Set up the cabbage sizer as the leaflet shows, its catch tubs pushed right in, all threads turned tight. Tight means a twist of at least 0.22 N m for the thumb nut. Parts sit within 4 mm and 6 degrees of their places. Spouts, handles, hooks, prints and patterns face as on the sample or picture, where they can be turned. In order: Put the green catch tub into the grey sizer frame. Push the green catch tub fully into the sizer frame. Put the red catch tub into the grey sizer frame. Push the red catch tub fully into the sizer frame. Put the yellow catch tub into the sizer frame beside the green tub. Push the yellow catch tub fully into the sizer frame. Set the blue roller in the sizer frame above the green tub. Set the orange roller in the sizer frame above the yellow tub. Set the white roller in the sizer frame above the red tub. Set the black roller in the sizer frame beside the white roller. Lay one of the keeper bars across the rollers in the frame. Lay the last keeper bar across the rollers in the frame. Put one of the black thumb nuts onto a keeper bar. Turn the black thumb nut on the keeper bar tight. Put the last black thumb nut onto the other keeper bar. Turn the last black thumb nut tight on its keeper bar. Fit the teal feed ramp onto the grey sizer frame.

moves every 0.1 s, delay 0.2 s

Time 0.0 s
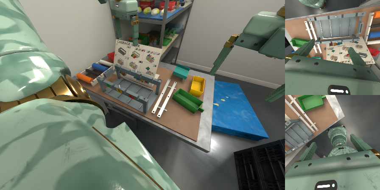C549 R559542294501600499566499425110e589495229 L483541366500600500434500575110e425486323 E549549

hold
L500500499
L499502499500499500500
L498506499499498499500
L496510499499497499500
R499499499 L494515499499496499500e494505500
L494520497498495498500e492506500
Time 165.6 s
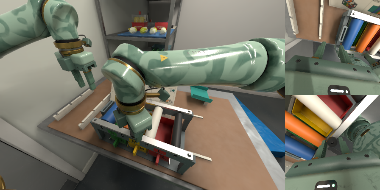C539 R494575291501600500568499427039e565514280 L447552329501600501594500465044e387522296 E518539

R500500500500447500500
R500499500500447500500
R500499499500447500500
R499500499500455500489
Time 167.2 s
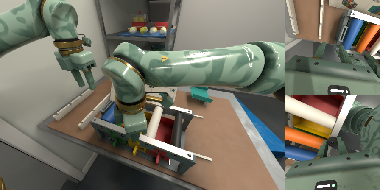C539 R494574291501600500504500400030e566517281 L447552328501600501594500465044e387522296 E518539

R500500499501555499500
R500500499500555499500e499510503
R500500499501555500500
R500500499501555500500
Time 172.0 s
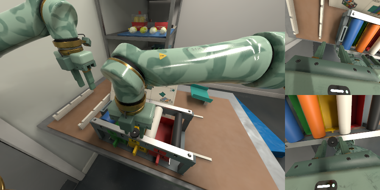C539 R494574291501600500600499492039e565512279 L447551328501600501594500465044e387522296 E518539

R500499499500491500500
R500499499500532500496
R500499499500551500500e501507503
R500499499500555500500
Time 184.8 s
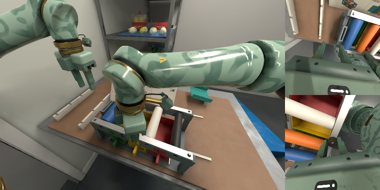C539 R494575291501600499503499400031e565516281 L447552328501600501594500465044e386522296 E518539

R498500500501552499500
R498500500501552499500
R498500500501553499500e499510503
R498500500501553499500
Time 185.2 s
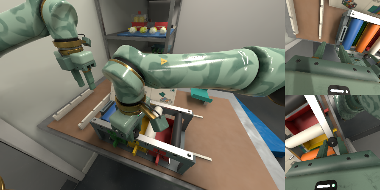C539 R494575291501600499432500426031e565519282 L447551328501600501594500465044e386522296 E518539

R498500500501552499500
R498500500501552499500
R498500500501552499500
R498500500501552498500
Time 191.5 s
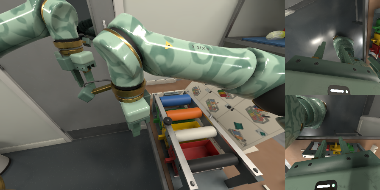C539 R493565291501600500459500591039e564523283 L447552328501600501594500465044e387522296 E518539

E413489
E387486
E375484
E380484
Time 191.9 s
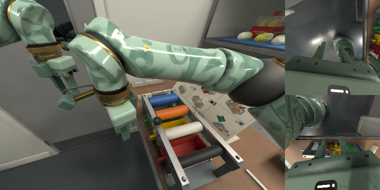C537 R479566287501600500438500579039e549524296 L425552313500600501599500488044e374522267 E504537

E401487
E436492
hold
hold
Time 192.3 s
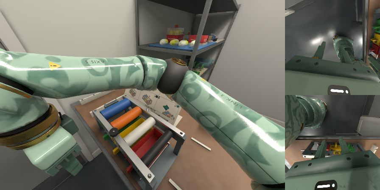C533 R452568268501600501407500538039e509525311 L393554264500600501592500539044e372524198 E475533

hold
hold
hold
hold
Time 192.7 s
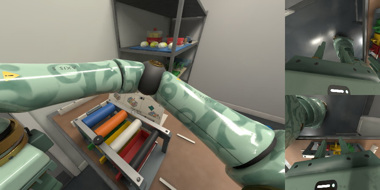C533 R451568266501600501406500534039e506525311 L392554259500600501590500543044e373524193 E472533

R505498507500498500512
R510496516501496500500
R516493528502494500500
R521491536502491499500
R525490542503490499500
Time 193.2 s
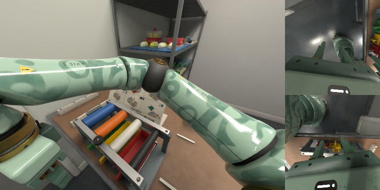C533 R456566275501600502404500527051e511524315 L392554259500600501590500543044e373524193 E472533

R526489545503489499500
R527488546503489499500
R527489547503489499500
R526489547503489500500
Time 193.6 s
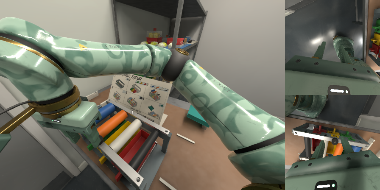C533 R465562292501600506401500513051e528518322 L392554259500600501590500543044e373524193 E472533

R526489547503489500500
R526489546504489500500
R526488547504489500500
R526488547504489500500
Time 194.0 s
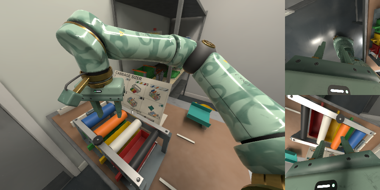C533 R476557312500600510400500496051e546514326 L392554259500600501590500543044e373524192 E472533

R526489547503489500500
R526489546503488500500
R526489546504488500500
R526488546504489501500
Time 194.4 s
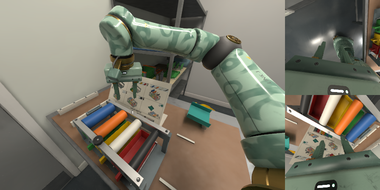C533 R489552336497599514403501476051e560512325 L392554259500600501590500543044e373524192 E472533

R525488546503489501500
R525489546503489501500
R525489547504489501500
R526489546504489501500
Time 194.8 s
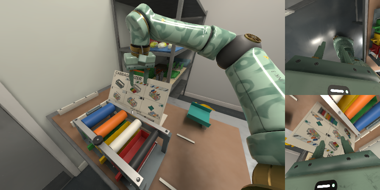C533 R498548353494598517407500463051e570512324 L392554259500600501590500543044e373524192 E472533

R525489546503489501500
R525489546503489501500
R524489546503488502500
R525494546503488502500
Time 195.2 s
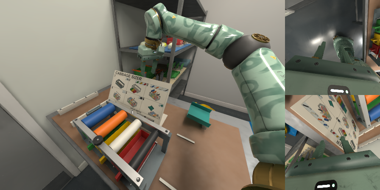C533 R509543374489598519415500448051e572512323 L392554259500600501590500543044e373524192 E472533

R524501546504489502500
R521516540504489502500
R516532533503489501500
R510544521503489501500
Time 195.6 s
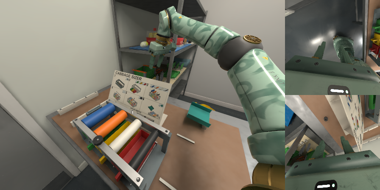C533 R521546394482596520427500432051e569514325 L392554259500600501590500543044e373524193 E472533

R504551511503489502500
R500553503502489503500
R499553500502489503500
R498553499502489503500
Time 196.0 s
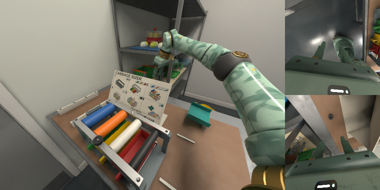C533 R522566399477595519437500422051e574526328 L392554259500600501590500543044e373524193 E472533

R499552499502489502500
R499551499502489502500
R499547499501490503500
R500537499501492502500
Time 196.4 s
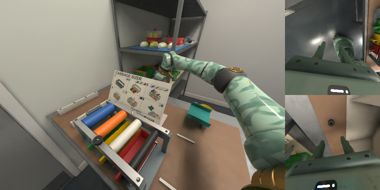C533 R522589398470594517451500413051e578538328 L392554259500600501590500543044e373524192 E472533

R500526499501494502500
R500516499
R500509499500498500500
R500504500
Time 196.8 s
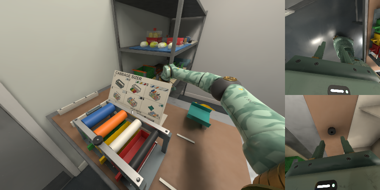C533 R522602398466593515460500409051e579545328 L392554259500600501590500543044e373524193 E472533

hold
hold
hold
R500506499
R499515499501500501500
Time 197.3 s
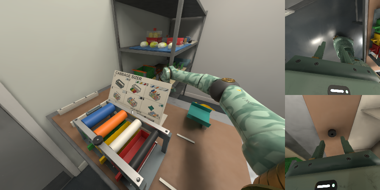C533 R522603398466593514461500408051e578545328 L392554259500600501590500543044e373524193 E472533

R499520499
R500520499
R500514499
R500508499
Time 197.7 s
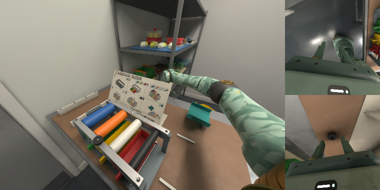C533 R521609398466593515461500408051e578549328 L392554259500600501590500543044e373524192 E472533

hold
hold
R500500500500500500460
R500500500500500500460
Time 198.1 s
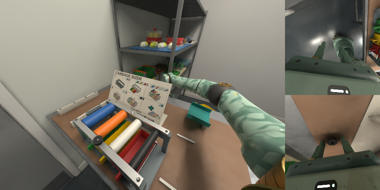C533 R521613398465593515461500408051e578550328 L392554259500600501590500543044e373524193 E472533

R500499499500500500460
R501499499500500500490
R501499500500500500490
R500500500500500500490
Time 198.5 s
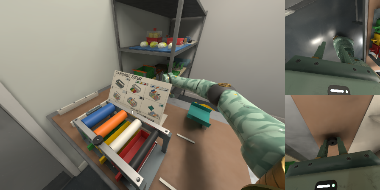C533 R521613398465593515461500408028e578550328 L392554259500600501590500543044e373524192 E472533

hold
hold
hold
hold
hold
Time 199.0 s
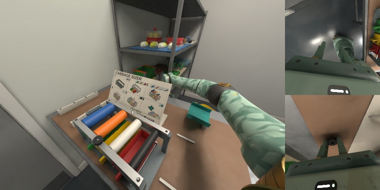C533 R521613398466593515461500408028e578550328 L392554259500600501590500543044e373524193 E472533

R501491499
R500481499
R499471497
R498464495500498500500
R496455492500493500500
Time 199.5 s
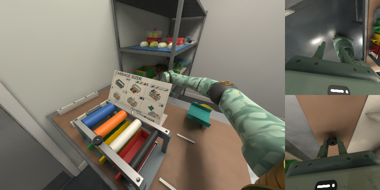C533 R521606397466593515461500408028e579547328 L392554259500600501590500543044e373524192 E472533

R495450489500487500500
R494447487499482500500
R493446487499479500500
R493447487500477500500
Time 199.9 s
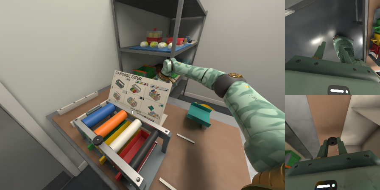C533 R519585393464593509477500403028e579538328 L392554259500600501590500543044e373524193 E472533

R493447486500476500500
R493447484500477500500
R491448481500477500500
R488453475500476500500
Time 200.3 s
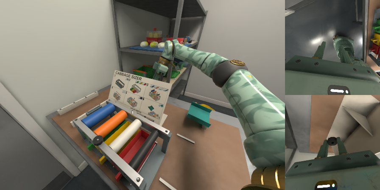C533 R516560387463593495515500401028e572526328 L392554259500600501590500543044e373524193 E472533

R484460468500476500500
R480471460500477500500
R478480455500477500500
R477491452499477500500
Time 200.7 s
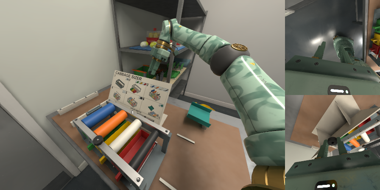C533 R508544372467593483548500412028e567516326 L392554259500600501590500543044e373524193 E472533

R475500450499477500500
R475509451500476500500
R477517454500477500500
R479525457499477500500
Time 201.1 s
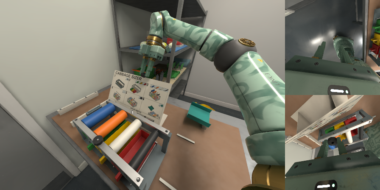C533 R499544354475593474572500431028e568515325 L392554259500600501590500543044e373524193 E472533

R481532461499479500500
R483537466500484500500
R486538472500489501500
R491533482
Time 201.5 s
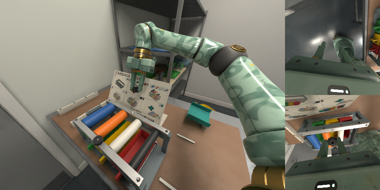C533 R491557337484593467589499455028e566520328 L392554259500600501590500543044e373524193 E472533

R495526491
R498518496500500500500
R500511499
R500505500
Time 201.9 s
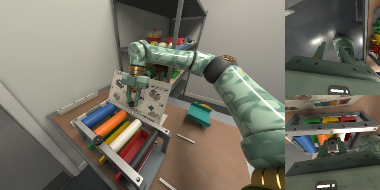C533 R488569332485593466592500460028e566527329 L392554259500600501590500543044e373524192 E472533

R501503500
hold
R500500499
hold
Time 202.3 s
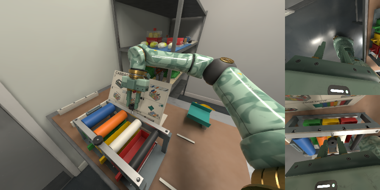C533 R488571332485593466592500460028e566528329 L392554259500600501590500543044e373524193 E472533

hold
R501503499499500500500
R502507498
R502508498
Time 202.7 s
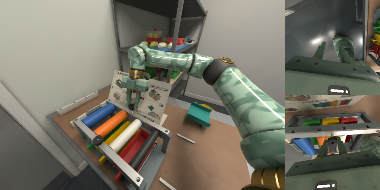C533 R488571332485593465592499460028e566528330 L392554259500600501590500543044e373524193 E472533

R501505499
R500503499
hold
hold
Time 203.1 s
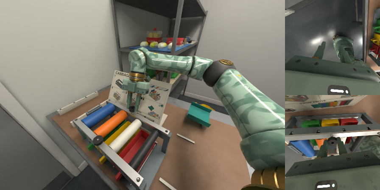C533 R489574332485593465592499460028e567530330 L392554259500600501590500543044e373524193 E472533

hold
R500503500
R500506500500500500511
R500505500
hold
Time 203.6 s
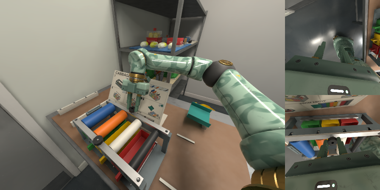C533 R489575332485593465592499460028e566530330 L392554259500600501590500543044e373524193 E472533

hold
R501499499501498500500
R501500499506492498500
R501500499513485496500
